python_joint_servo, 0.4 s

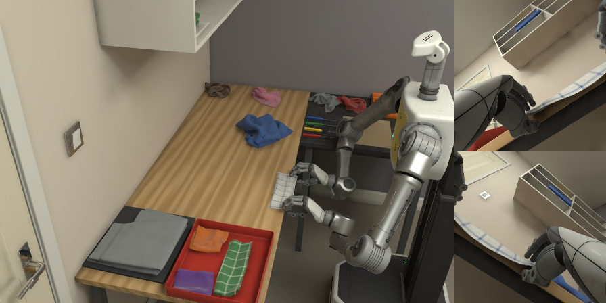R joints 33 30 -97 95 -72 -98 116, 509 -57 1, 93 0 -38, 38 0 93, 23, tips 15 31 134, 25 70 136, 7 71 135, -11 71 131. L joints 19 44 -81 100 -82 -84 123, 509 170 1, 93 0 -38, -38 0 -93, 27, tips 15 -28 134, 25 -72 135, 6 -71 136, -11 -72 131. Torso joints 679. Base. Camera 386 1668 1195, 21 -82 -53, -97 -25 0
right.servo_j([0.574, 0.520, -1.693, 1.653, -1.249, -1.716, 2.033])
right.gripper.move(0.023)
right.move_thumb(0.015, 0.031, 0.134)
right.move_index(0.025, 0.070, 0.136)
right.move_middle(0.007, 0.071, 0.135)
right.move_ring(-0.011, 0.071, 0.131)
left.servo_j([0.333, 0.774, -1.405, 1.741, -1.439, -1.460, 2.145])
left.gripper.move(0.027)
left.move_thumb(0.015, -0.028, 0.134)
left.move_index(0.025, -0.072, 0.135)
left.move_middle(0.006, -0.071, 0.136)
left.move_ring(-0.011, -0.072, 0.131)
torso.move(0.679)
base.move(0.000, 0.000, 0.000)

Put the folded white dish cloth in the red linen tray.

right.gripper.move(0.010)
right.move_thumb(0.017, 0.037, 0.134)
right.move_index(0.025, 0.061, 0.136)
right.move_middle(0.007, 0.063, 0.135)
right.move_ring(-0.011, 0.063, 0.131)
left.gripper.move(0.014)
left.move_thumb(0.016, -0.035, 0.134)
left.move_index(0.025, -0.065, 0.135)
left.move_middle(0.006, -0.062, 0.136)
left.move_ring(-0.011, -0.063, 0.131)
